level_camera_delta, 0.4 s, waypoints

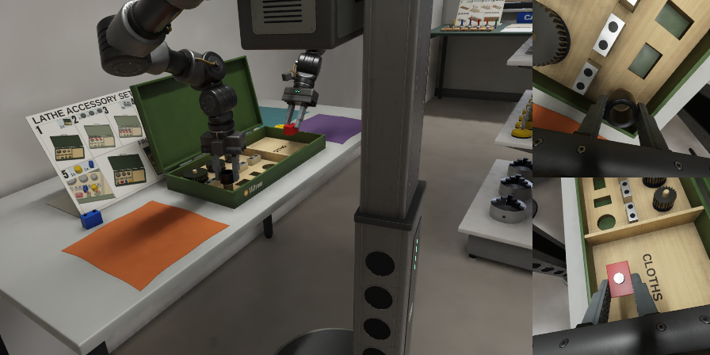R 57 425 1353, -33 82 -46, -81 0 58, 30. L -139 462 1051, 0 100 -1, 96 0 -27, 41. Base. Camera 530, -3 41 91, 100 7 0

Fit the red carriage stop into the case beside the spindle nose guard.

R500499500500500500493 L500506499501500500494 B500500500
